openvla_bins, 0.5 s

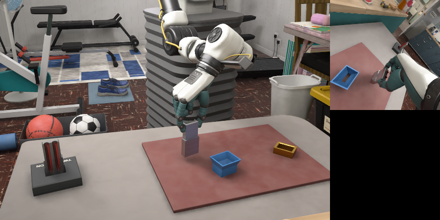R 64 38 836, 0 91 41, -86 21 -47, 19, tips 15 22 124, 15 70 125, 7 44 67, -10 40 60, -21 39 54. Base. Camera 487, 0 -91 -41

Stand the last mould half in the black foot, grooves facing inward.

47 130 98 128 137 132 12 128 128 128 128 128 128 128 128 126 128 129 127 128 129 126 128 128 128
